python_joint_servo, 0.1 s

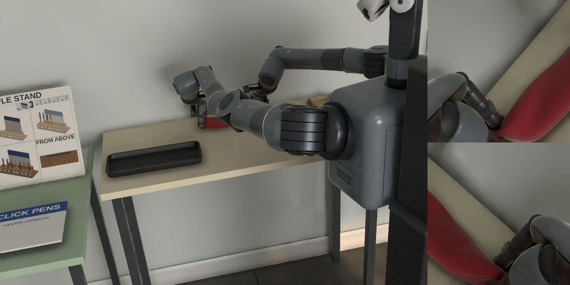R joints 81 19 -69 41 -126 60 -128, 742 13 817, 0 1 -100, 99 -13 0, 0, tips 16 33 125, 24 50 125, 6 50 125, -13 40 66. L joints 72 22 -33 24 65 -56 -27, 805 207 817, 1 0 -100, -86 51 -1, 0, tips 16 -33 125, 24 -49 125, 6 -48 125, -13 -40 67. Torso joints 546. Base. Camera -762 717 1622, 83 -29 -48, -38 -92 -11
right.servo_j([1.412, 0.333, -1.204, 0.710, -2.201, 1.054, -2.228])
right.gripper.move(0.000)
right.move_thumb(0.016, 0.033, 0.125)
right.move_index(0.024, 0.050, 0.125)
right.move_middle(0.006, 0.050, 0.125)
right.move_ring(-0.013, 0.040, 0.066)
left.servo_j([1.262, 0.384, -0.571, 0.425, 1.137, -0.974, -0.465])
left.gripper.move(0.000)
left.move_thumb(0.016, -0.033, 0.125)
left.move_index(0.024, -0.049, 0.125)
left.move_middle(0.006, -0.048, 0.125)
left.move_ring(-0.013, -0.040, 0.067)
torso.move(0.546)
base.move(0.000, 0.000, 0.000)

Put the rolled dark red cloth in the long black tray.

right.servo_j([1.409, 0.327, -1.206, 0.699, -2.203, 1.049, -2.231])
right.move_thumb(0.020, 0.064, 0.112)
right.move_index(0.023, 0.036, 0.118)
right.move_middle(0.006, 0.036, 0.117)
right.move_ring(-0.013, 0.040, 0.063)
left.servo_j([1.303, 0.371, -0.638, 0.344, 1.222, -0.946, -0.504])
left.move_thumb(0.018, -0.044, 0.121)
left.move_index(0.023, -0.045, 0.123)
left.move_middle(0.006, -0.045, 0.123)
